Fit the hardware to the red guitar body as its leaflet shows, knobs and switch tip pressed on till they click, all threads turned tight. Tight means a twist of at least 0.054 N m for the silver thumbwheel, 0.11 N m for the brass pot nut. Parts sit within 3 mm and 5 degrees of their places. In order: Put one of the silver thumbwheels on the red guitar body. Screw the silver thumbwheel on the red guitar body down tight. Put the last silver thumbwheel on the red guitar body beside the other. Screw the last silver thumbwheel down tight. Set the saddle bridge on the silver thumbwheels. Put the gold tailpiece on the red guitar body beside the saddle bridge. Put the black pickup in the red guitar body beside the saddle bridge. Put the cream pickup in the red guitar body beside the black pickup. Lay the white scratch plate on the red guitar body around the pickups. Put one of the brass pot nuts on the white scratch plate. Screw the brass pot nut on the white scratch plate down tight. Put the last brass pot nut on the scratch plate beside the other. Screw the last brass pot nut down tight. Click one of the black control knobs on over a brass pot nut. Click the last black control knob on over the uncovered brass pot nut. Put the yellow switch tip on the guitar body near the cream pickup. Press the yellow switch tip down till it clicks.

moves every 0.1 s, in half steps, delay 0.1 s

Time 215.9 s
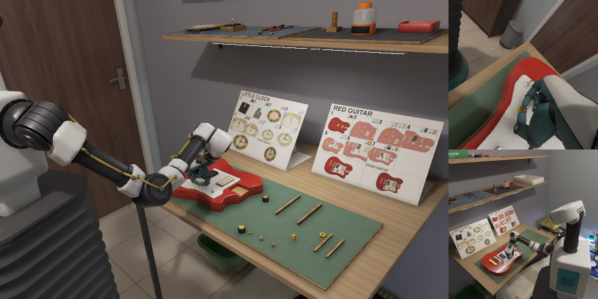C525 R467668536500600500417500556005t518533606i518560608m507545563r490543556l478541551e441630461

R501500496
hold
hold
hold
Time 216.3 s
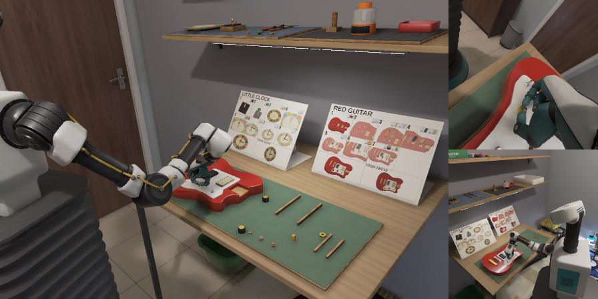C525 R467668536500600500417500556005t518533607i518560608m507545563r490543556l478541551e441630461

hold
R504506495501548498500
R506510496501596498500t501509495i502490494
R505510493502614501500t500511494
R505510493502616501500i502489494
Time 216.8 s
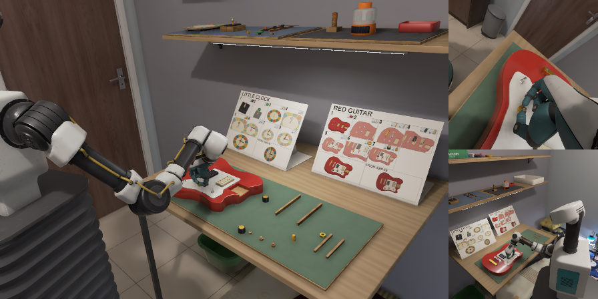C525 R467668537501600500440501580005t519532607i518560608m507545563r490543556l478541551e440634452

R503508492502614501500
R502508494502608501500
R502508494500608500500t501510495
R502508494500608500500
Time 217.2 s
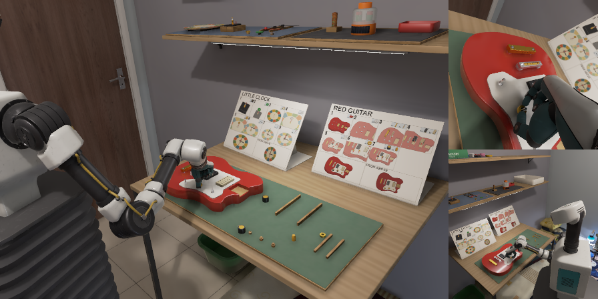C525 R467668536500600500517500599005t518533606i518560608m507545563r490543556l478541551e428642443

R502508494500610500500
R502508494500612500500
R502508494500616500500
R500508494499618502500
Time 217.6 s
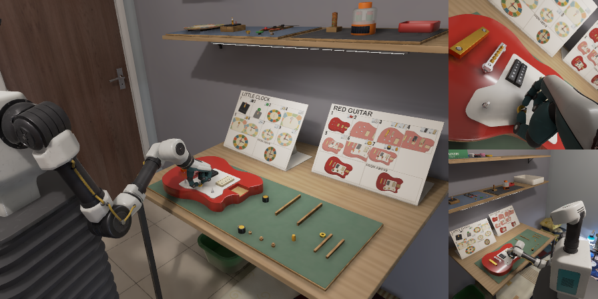C525 R467668536500600501582499557005t518532606i518560608m507545563r490543556l478541551e408648455

R499508496499620502500
R499508496499622502500
R499508496498610499500t500507497i501493497
R501508496498566499500t500502499i500498499
